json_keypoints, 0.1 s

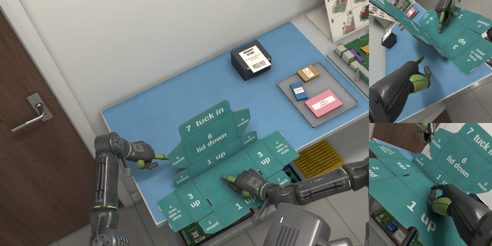R 426 44 833, 29 20 -94, 78 52 35, 0, tips 33 80 92, 27 115 119, 5 40 64, -10 37 59, -22 38 55. L 541 341 925, -4 18 -98, -27 95 19, 0, tips 31 -83 89, 27 -145 96, 5 -40 64, -10 -38 59, -21 -38 54. Base. Camera -195 181 2231, 56 -1 -83, -20 -97 -13
{"right": {"points": [391.2, 19.9, 945.2, 418.3, 38.9, 829.4, 433.8, 49.3, 836.5], "thumb": [32.6, 80.2, 92.0], "index": [26.9, 115.2, 119.0], "middle": [5.2, 40.5, 64.1], "ring": [-9.8, 37.5, 58.8], "little": [-21.9, 37.9, 54.8]}, "left": {"points": [545.7, 319.4, 1042.7, 538.1, 350.7, 926.6, 543.4, 331.7, 922.9], "thumb": [31.1, -82.6, 88.7], "index": [26.9, -144.8, 95.7], "middle": [5.0, -40.4, 64.1], "ring": [-10.2, -37.8, 58.6], "little": [-21.5, -38.2, 54.3]}, "base": [0.0, 0.0, 0.000]}

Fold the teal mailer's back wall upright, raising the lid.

{"right": {"points": [396.3, 24.6, 931.9, 417.8, 38.1, 814.2, 433.6, 48.9, 820.0], "thumb": [33.1, 74.7, 97.2], "index": [31.0, 99.3, 124.2], "middle": [5.2, 39.7, 64.3], "ring": [-9.9, 37.5, 58.6], "little": [-21.8, 37.7, 55.4]}, "left": {"points": [546.6, 320.4, 1041.2, 538.8, 351.7, 925.2, 544.2, 332.8, 921.4], "index": [26.6, -144.8, 96.0], "middle": [5.0, -40.5, 64.1], "ring": [-10.3, -37.7, 58.7], "little": [-21.2, -38.2, 54.2]}, "base": [0.0, -0.1, -0.001]}
